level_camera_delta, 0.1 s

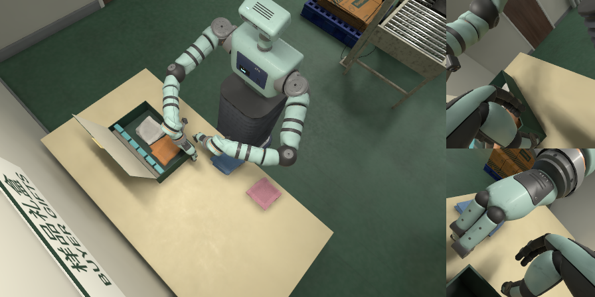R -77 1134 473, -5 100 5, 73 7 -68, 38, tips 13 14 105, 18 65 106, 3 65 105. L -21 1133 530, -5 100 5, 72 7 -69, 39, tips 13 -14 105, 17 -65 105, 4 -65 105. Base. Camera 1257, 7 91 41, 100 -7 0

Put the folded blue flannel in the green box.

R501499500500500500500t500500500i500500500m500500500 L501499500500500500499t500500500i500499500m500500500 B471550500
